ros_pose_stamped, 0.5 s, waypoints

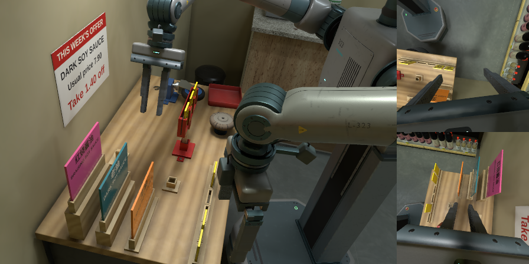R 694 95 284, 10 36 -93, 96 -29 -1, 32. L 544 460 284, 0 0 -100, 0 100 0, 128. Camera 708 827 804, -16 -77 -62, -99 11 11
right_pose: {position: {x: 0.6942, y: 0.0947, z: 0.2842}, orientation: {x: -0.788, y: -0.585, z: -0.151, w: 0.119}}
right_gripper: {position: 0.0320}
left_pose: {position: {x: 0.5439, y: 0.4599, z: 0.2837}, orientation: {x: 0.000, y: -1.000, z: 0.001, w: 0.001}}
left_gripper: {position: 0.1280}

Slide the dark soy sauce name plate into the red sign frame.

right_pose: {position: {x: 0.7713, y: 0.2033, z: 0.2734}, orientation: {x: -0.767, y: -0.568, z: -0.238, w: 0.179}}
left_pose: {position: {x: 0.5438, y: 0.4600, z: 0.2837}, orientation: {x: 0.000, y: -1.000, z: 0.001, w: 0.000}}
